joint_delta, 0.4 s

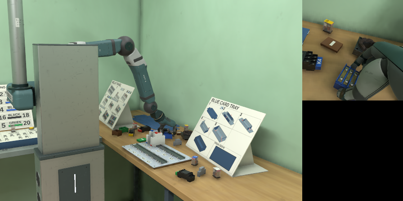R joints 90 74 86 -22 33, 87 -634 24, 33 -17 -93, -44 -90 0, 33, tips 15 13 124, 15 79 125, 6 43 74. Torso joints 792. Base. Camera -1328 362 556, 84 -52 -19, -52 -85 2

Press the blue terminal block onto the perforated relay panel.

R489494458593255494t500503500i500496500m500500500
